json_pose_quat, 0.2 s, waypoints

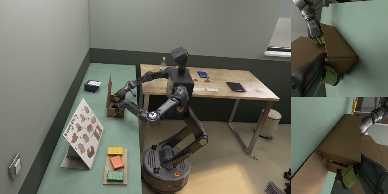R 582 -99 44, 83 -12 -55, 14 99 0, 0, tips 16 34 107, 20 48 105, 6 48 67, -10 43 56, -22 42 51. L 561 120 23, 56 7 -83, -3 100 6, 5, tips 15 -33 124, 21 -52 124, 4 -53 123, -13 -52 121, -27 -54 109. Base. Camera 458 1694 1130, -8 -86 -50, -99 4 9
{"right": {"position": [0.582, -0.099, 0.044], "rotation": [0.472, 0.063, 0.879, -0.033], "gripper": 0.000, "thumb": [0.016, 0.034, 0.107], "index": [0.020, 0.048, 0.105], "middle": [0.006, 0.048, 0.067], "ring": [-0.010, 0.043, 0.056], "little": [-0.022, 0.042, 0.051]}, "left": {"position": [0.561, 0.120, 0.023], "rotation": [0.291, -0.006, 0.956, 0.035], "gripper": 0.005, "thumb": [0.015, -0.033, 0.124], "index": [0.021, -0.052, 0.124], "middle": [0.004, -0.053, 0.123], "ring": [-0.013, -0.052, 0.121], "little": [-0.027, -0.054, 0.109]}, "base": [0.000, 0.000, 0.000]}

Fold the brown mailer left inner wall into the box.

{"right": {"position": [0.580, -0.096, 0.035], "rotation": [0.494, 0.071, 0.865, -0.045], "thumb": [0.020, 0.050, 0.097], "index": [0.023, 0.036, 0.096], "middle": [0.006, 0.048, 0.066], "ring": [-0.010, 0.042, 0.056], "little": [-0.021, 0.041, 0.052]}, "left": {"position": [0.560, 0.120, 0.019], "rotation": [0.295, -0.006, 0.955, 0.033], "gripper": 0.000, "thumb": [0.017, -0.051, 0.118], "index": [0.020, -0.049, 0.123], "middle": [0.004, -0.049, 0.121], "ring": [-0.012, -0.049, 0.120]}}
